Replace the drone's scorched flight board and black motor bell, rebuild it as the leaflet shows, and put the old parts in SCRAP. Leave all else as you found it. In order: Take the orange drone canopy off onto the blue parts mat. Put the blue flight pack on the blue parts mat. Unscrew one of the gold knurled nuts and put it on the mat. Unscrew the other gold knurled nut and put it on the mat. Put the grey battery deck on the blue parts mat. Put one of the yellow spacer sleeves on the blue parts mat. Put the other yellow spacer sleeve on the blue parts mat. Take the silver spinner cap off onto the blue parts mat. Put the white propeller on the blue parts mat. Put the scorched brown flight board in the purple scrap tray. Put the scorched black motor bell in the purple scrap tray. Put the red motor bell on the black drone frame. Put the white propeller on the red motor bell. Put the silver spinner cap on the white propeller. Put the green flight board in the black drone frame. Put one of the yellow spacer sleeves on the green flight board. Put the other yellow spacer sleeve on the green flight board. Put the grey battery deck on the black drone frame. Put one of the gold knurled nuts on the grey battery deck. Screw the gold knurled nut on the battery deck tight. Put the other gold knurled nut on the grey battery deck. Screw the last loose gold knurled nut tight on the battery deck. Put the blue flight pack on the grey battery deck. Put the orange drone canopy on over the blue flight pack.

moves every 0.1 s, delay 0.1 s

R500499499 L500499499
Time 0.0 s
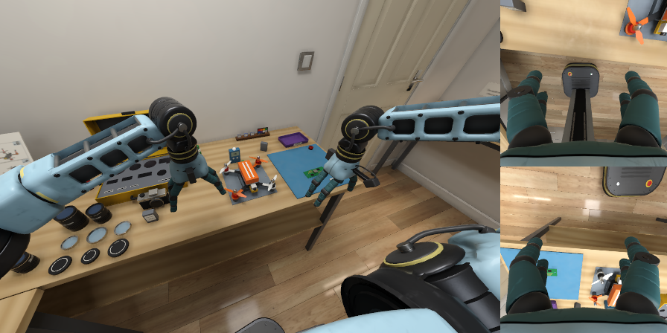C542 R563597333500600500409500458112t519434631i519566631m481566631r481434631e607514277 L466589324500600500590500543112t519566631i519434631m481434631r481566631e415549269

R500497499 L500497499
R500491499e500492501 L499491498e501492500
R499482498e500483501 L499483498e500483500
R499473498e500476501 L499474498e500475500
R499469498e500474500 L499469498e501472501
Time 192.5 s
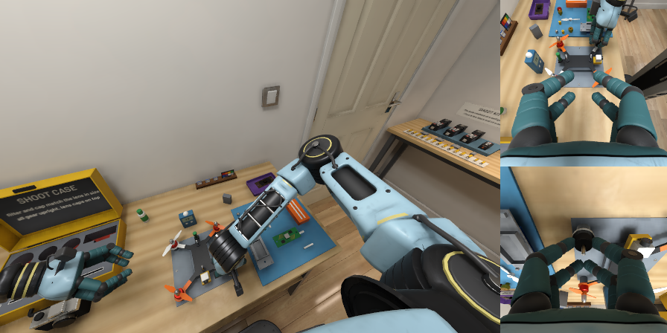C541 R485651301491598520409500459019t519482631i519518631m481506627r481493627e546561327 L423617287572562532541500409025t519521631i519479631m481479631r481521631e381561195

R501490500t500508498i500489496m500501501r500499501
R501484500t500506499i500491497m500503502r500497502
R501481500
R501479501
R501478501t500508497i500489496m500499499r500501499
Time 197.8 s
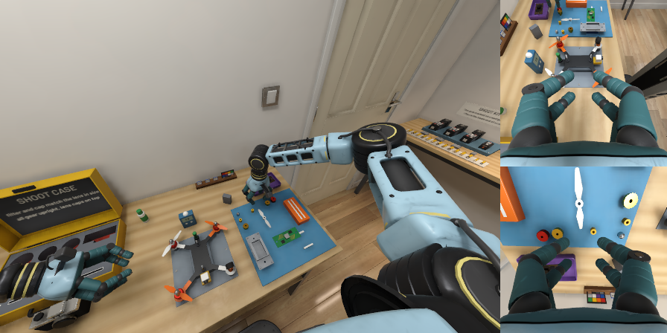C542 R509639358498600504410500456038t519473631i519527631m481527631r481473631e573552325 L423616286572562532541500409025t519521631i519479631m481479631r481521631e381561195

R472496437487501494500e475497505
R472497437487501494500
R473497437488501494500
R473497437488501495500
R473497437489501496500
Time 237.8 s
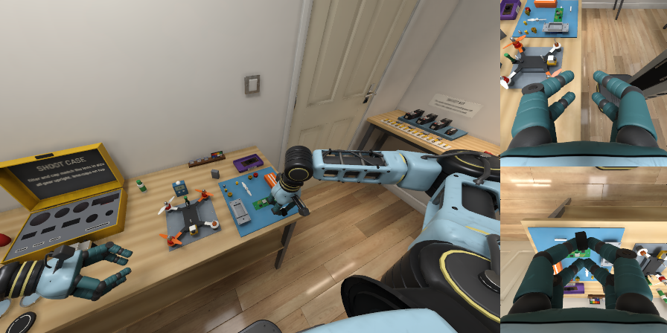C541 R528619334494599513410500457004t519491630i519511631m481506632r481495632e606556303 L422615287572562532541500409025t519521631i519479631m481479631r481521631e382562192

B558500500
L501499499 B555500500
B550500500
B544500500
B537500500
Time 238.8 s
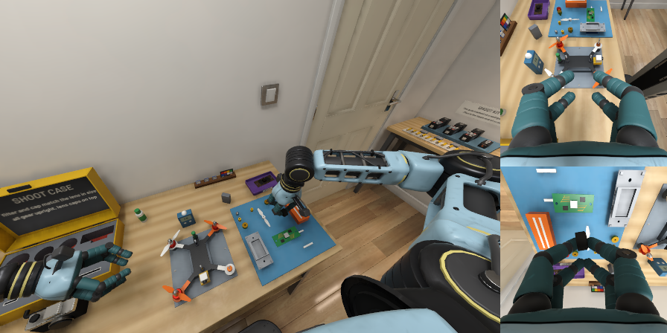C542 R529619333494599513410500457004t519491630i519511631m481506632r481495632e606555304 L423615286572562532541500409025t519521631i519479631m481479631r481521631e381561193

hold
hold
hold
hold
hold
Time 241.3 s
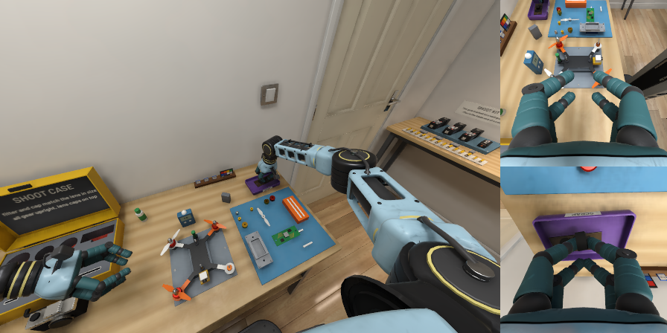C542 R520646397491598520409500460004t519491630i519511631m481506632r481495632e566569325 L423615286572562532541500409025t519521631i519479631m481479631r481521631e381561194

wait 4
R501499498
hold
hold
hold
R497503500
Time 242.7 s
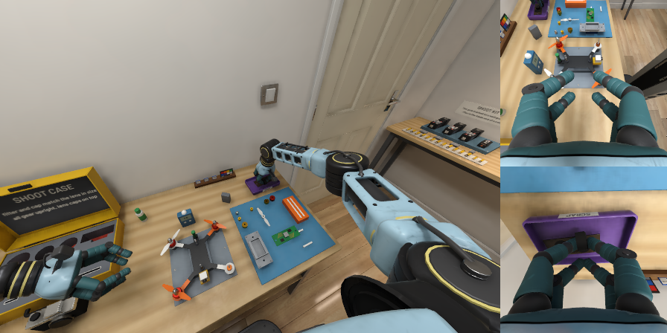C542 R518650398491597521409500460004t519491630i519511631m481506632r481495632e562571325 L423615286572562532541500409025t519521631i519479631m481479631r481521631e381561194

hold
R501503499
hold
hold
hold
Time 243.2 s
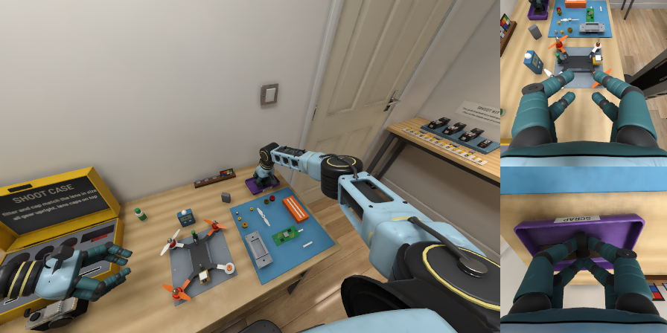C542 R518654398491597521409500460004t519491630i519511631m481506632r481495632e560573324 L423615286572562532541500409025t519521631i519479631m481479631r481521631e381561194

Rt500502499i500495498m500494497r500506497
Rt500499500i500499500m500499500r500499500
Rt500498500i500502500m500502500r500498500
Rt500496500i500505500m500504500r500496500
Rt500490500i500511500m500514499r500486499
Rt500483500i500516500m500518499r500481499
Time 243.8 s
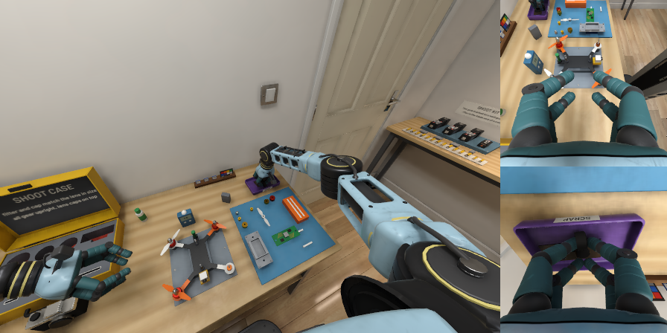C542 R518654398491597521409500460008t519488631i519512631m481508632r481492632e560573324 L423615286572562532541500409025t519521631i519479631m481479631r481521631e381561194

Rt500489500i500511500
hold
Rr500496500
Rr500499500
R501496499
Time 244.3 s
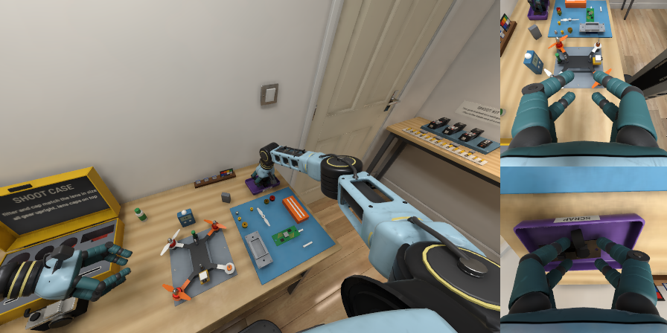C542 R518654398491597521409500460035t519474631i519526631m481526631r481474631e560573324 L423615286572562532541500409025t519521631i519479631m481479631r481521631e381561194

R501490499
R501484499
R501480498500501500500
R503479494500507501500
R508478488500516501500
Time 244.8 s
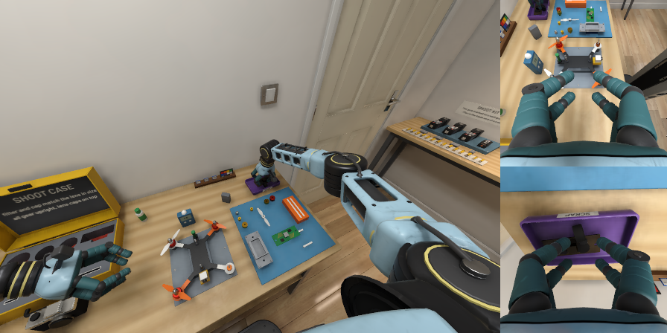C542 R518650398491597521408500460036t519474631i519526631m481526631r481474631e562571325 L423615286572562532541500409025t519521631i519479631m481479631r481521631e381561194

R513481480500527500500e527484498
R518487473499538500500e527487496
R522493468499545500500e527489494
R523499466499548500500e522495494
R522503466499546500500e520497493
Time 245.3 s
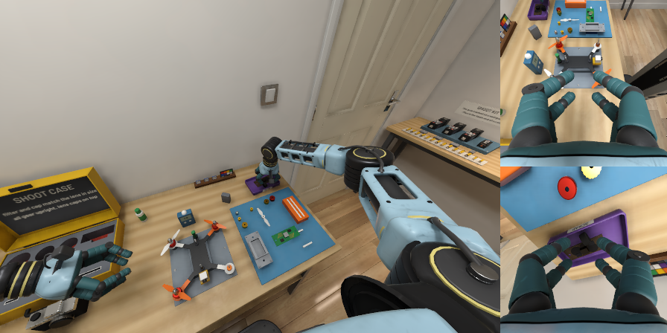C542 R524643390500597523400500501036t519474631i519526631m481526631r481474631e574566324 L423615286572562532541500409025t519521631i519479631m481479631r481521631e381561194

R521506468499542500500e514500495
R518508474499533500500
R513511482500523500500
R508510489500513500500
R503506494500506500500
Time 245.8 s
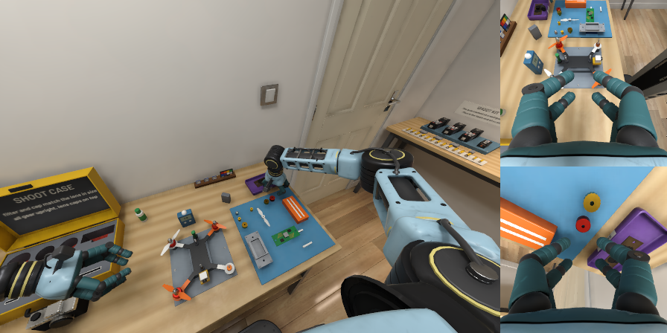C542 R532646377512597519417500556036t519474631i519526631m481526631r481474631e581565321 L423615287572562532541500409025t519521631i519479631m481479631r481521631e381561195

hold
hold
hold
hold
R498505501499502500500
R496511501499504500500
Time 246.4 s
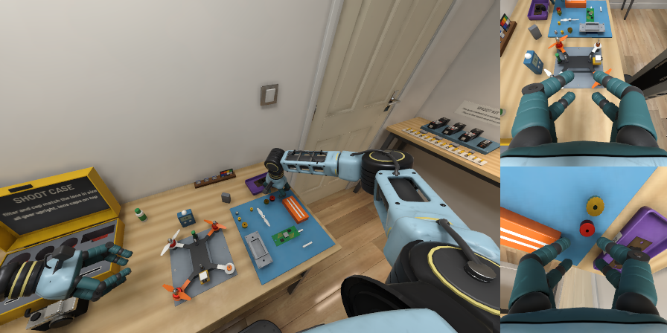C542 R533647376513597518420500560036t519474631i519526631m481526631r481474631e581566321 L423615287572562532541500409025t519521631i519479631m481479631r481521631e381561195

R496517501
R498519500
R500517500
R501513499
R501508499
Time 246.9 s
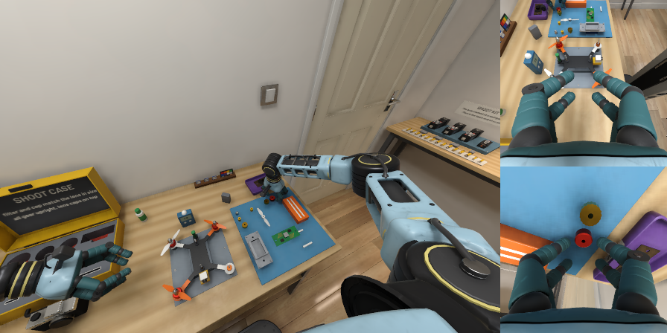C542 R532655377514598517422500563036t519474631i519526631m481526631r481474631e577569322 L423615287572562532541500409025t519521631i519479631m481479631r481521631e381561194

hold
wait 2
Rt500511500i500489500m500489500r500511500
Rt500502500i500496499m500496499r500505499
Rt500504499i500492498m500492498r500508498
Rt500505499i500490498m500491498r500509498
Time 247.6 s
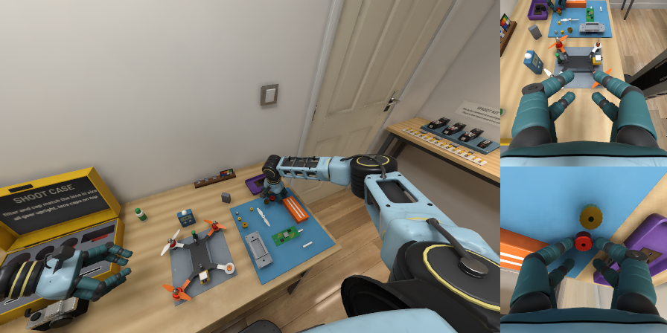C542 R532656377514598517422500563026t519480631i519522631m481521631r481480631e577570322 L423615287572562532541500409025t519521631i519479631m481479631r481521631e381561195

Rt500506499i500491498m500491498r500509498
Ri500492498r500507498
R500496500t500504499i500494499m500498500r500503499
R500490500t500502500i500497500m500503501r500497501
R499483498
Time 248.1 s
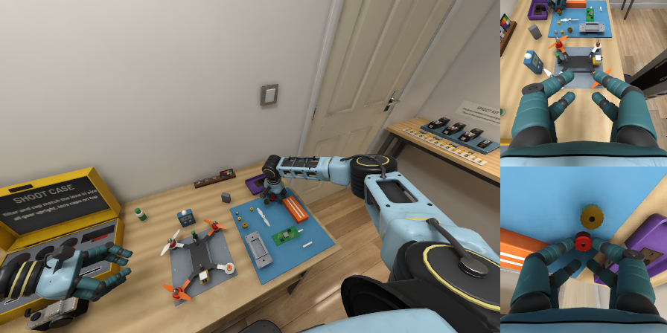C542 R532656377514598517422500563021t519481630i519518630m481512629r481489628e577570322 L423615287572562532541500409025t519521631i519479631m481479631r481521631e381561195

R498477493500498500500i500497499r500497501
R491475484500494500500t500504499i500495498m500499500r500501500
R483476471500489500500
R474481459500485500500i500493499m500497500r500503500e507491499
R469486451500481500500t500505498i500492498m500497499r500503499e504492500
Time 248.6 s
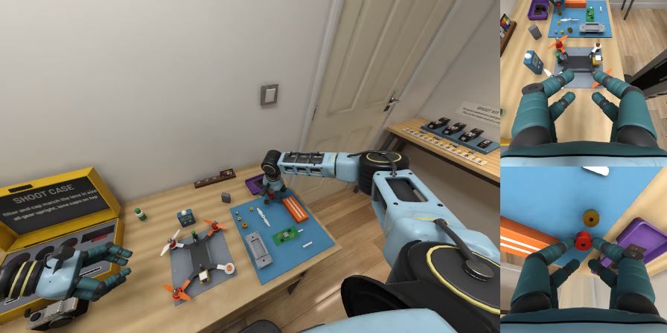C542 R529647372513597518418500558021t519481631i519518631m481514629r481487629e581566321 L423615286572562532541500409025t519521631i519479631m481479631r481521631e381561194

R467490447500478500500t500506498i500491497m500497499r500503499
R466491445499476500500i500490496m500496498r500504498
R466492445499475500500t500507498i500489496r500504498
R466492445499473500500i500489496m500496499
R465492445499472500500
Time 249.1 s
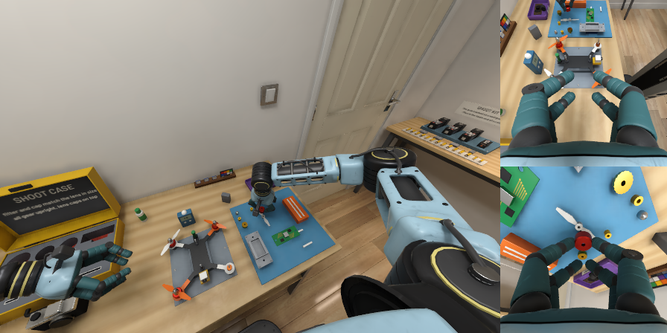C542 R514642350507597522404500529020t519482631i519518631m481510628r481491628e582564321 L423615287572562532541500409025t519521631i519479631m481479631r481521631e381561195

R465492445499472500500
R466492445499473500500e477500508
R466492445500474501500
R467492445500476501500
R467492446500478501500
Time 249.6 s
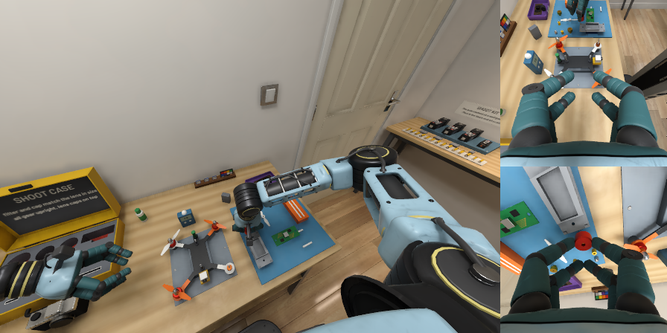C542 R499638326497597522401500487020t519482631i519518631m481507628r481492627e573565324 L423615287572562532541500409025t519521631i519479631m481479631r481521631e381562195

R469494450499481500500
R472497456499485500500t500506499i500490497m500502501r500499501
R479503466499489500500t500507498i500489496m500501500r500501500
R487508478499493501500t500504499i500493498m500504501r500497502
R494509488500496501500t500503499i500495499m500505502r500495502e489503500
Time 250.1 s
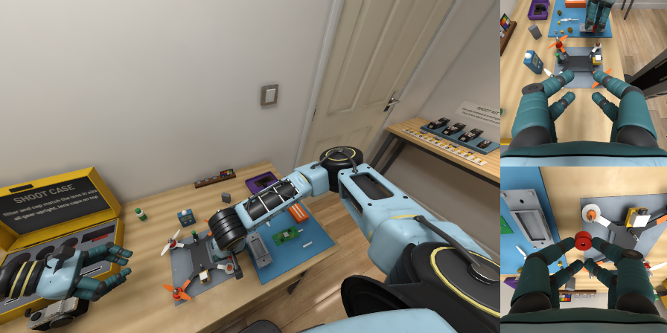C541 R485637306492597521408500461020t519482631i519518631m481508628r481492628e558568326 L423615287572562532541500409025t519521631i519479631m481479631r481521631e381562195

R499506495
Rm500503501
Ri500494498
hold
hold
hold
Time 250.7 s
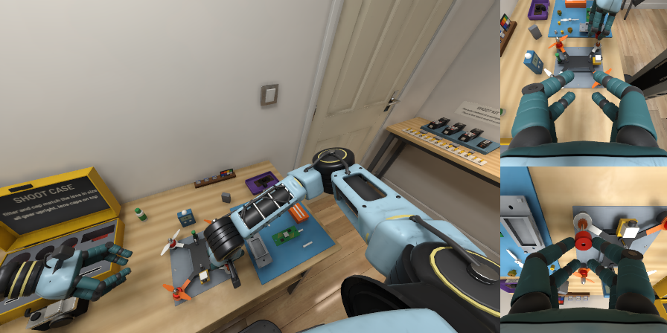C541 R484639303490597521409500458021t519481631i519518631m481513630r481487630e555569326 L423615287572562532541500409025t519521631i519479631m481479631r481521631e381561195

hold
R502500500
hold
hold
R501500500
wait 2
R503504497
R504509495
R504513495
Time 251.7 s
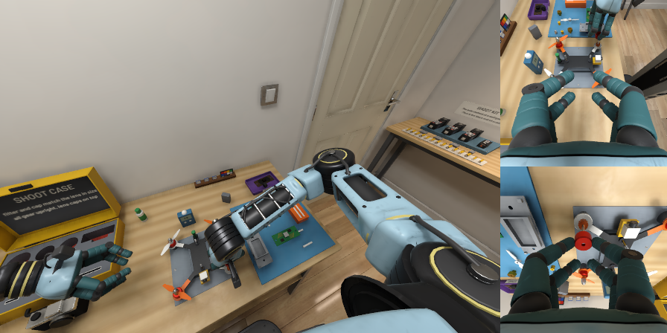C541 R484640303490597521409500458021t519481631i519518631m481513630r481487630e555569326 L423615287572562532541500409025t519521631i519479631m481479631r481521631e381561195

R502515497
R501516499
R501516499
R501515500
R502514499
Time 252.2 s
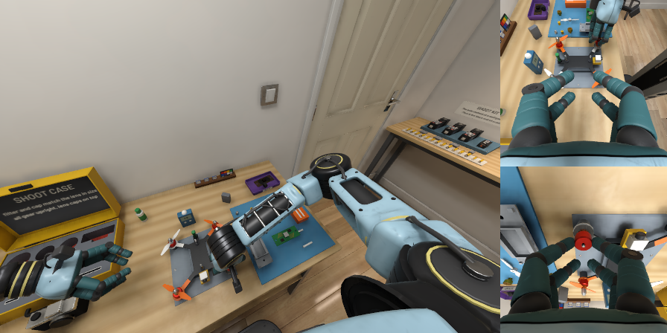C541 R484647302490597521409500458021t519481631i519518631m481513630r481487630e555573325 L423615287572562532541500409025t519521631i519479631m481479631r481521631e381561195

R502509500
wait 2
Ri500493498r500501500
Rt500504499i500492497m500498499r500502499
Rt500503499i500494498
R501500499500501500500t500501500i500498500m500499500r500500499
Rt500499500i500501500m500502500r500498500
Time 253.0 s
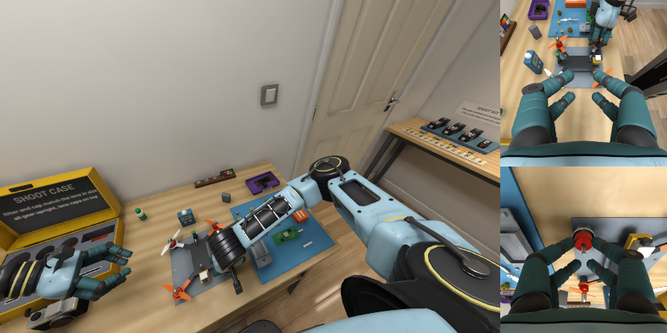C541 R485650302490597520409500458021t519481631i519518631m481512629r481489629e555574325 L423615287572562532541500409025t519521631i519479631m481479631r481521631e381561195

Rt500497500i500503500m500505501r500495501
R501499500500499500500t500495500i500505500m500507501r500493501
R501492500t500492500i500508500m500511501r500489502
R501483500t500495500i500506500r500490501
R501476500t500498500i500503500m500507501r500492501
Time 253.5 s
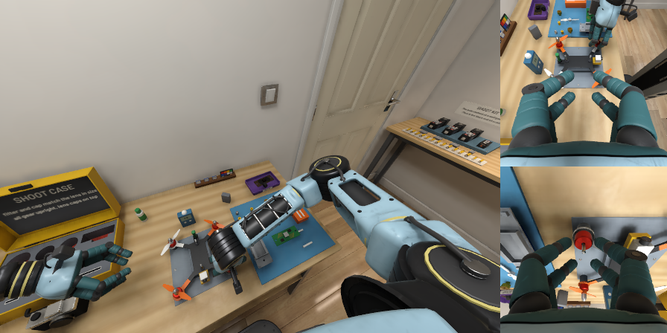C541 R484648302490597520409500458034t519475631i519524631m481520630r481480630e555574325 L423615287572562532541500409025t519521631i519479631m481479631r481521631e381561195

R501475500m500504501
R501483499
hold
hold
hold
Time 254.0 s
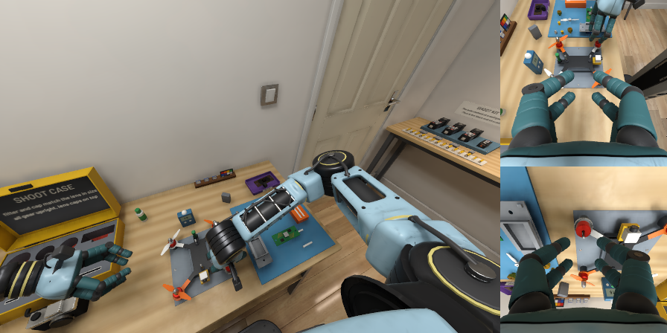C541 R484641302490597520409500458036t519474631i519526631m481525631r481475631e556571326 L423615287572562532541500409025t519521631i519479631m481479631r481521631e381561195

Rm500501500
Rt500494502i500506502m500507502r500493502
Rt500481503i500519503m500519503r500481503
Rt500468502i500532502m500532502r500468502
Rt500467498i500534498m500534498r500466499
Rt500477497i500525497m500525497r500475497
Rr500486497
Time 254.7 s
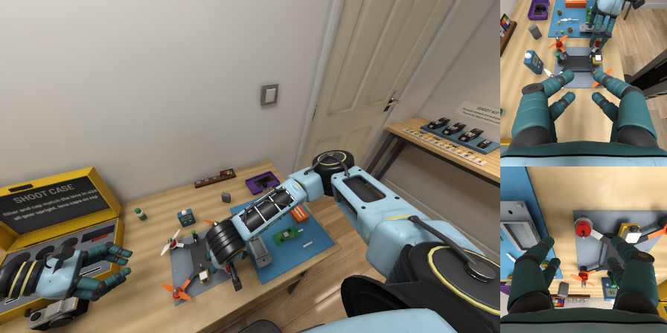C541 R484641302490597520409500458091t519445634i519552634m481552634r481448634e555571326 L423615287572562532541500409025t519521631i519479631m481479631r481521631e381561195

hold
hold
R507500508499500500500t500506500i500495500m500495500r500506500
R514502518t500512500i500489500m500489500r500512500
R523504531497501499500i500489500r500512500
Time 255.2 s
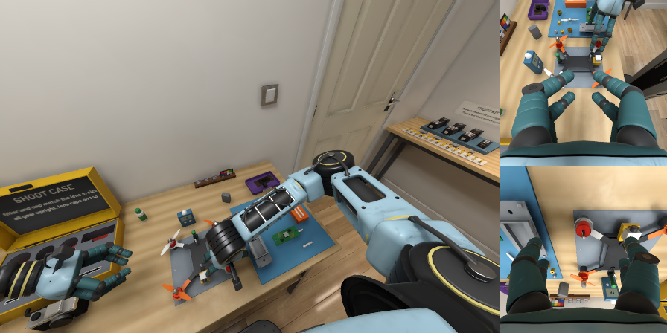C541 R485641302490598520409500458112t519435632i519565631m481565632r481436631e556570326 L423615287572562532541500409025t519521631i519479631m481479631r481521631e381561195

R530507540496501498500t500510499i500490499m500490499r500511499e538487498
R535508547494501497500t500510499i500490499m500490499r500511499
R537509551494500497500t500511497i500489499m500490499r500511495
R538509552493501496500t500512490i500488493m500489493r500512489
R538510553493501496500t500517484i500487487m500487488r500518483
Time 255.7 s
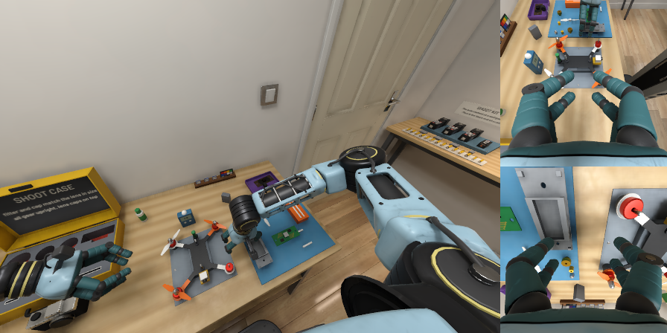C541 R497644320493599513409499458079t519453630i519548631m481549631r481454630e572566324 L423615287572562532541500409025t519521631i519479631m481479631r481521631e381561195

R538509552493501496500t500515484i500484483m500483483r500515485
R537510551494501497500t500512488i500487485m500486485r500512488
R533511545495500497500t500509493i500490489m500490489r500508492
R528513537496500498500t500507496i500491493m500492493r500507495
R519514525498500498500t500502498i500493496m500493496r500502498
